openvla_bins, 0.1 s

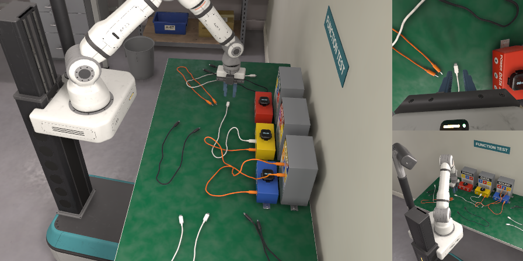R 141 -155 1686, 1 74 67, 98 13 -15, 25. Base. Camera 1090, 0 -73 -68

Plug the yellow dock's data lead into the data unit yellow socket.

127 135 133 128 127 127 59 128 128 128
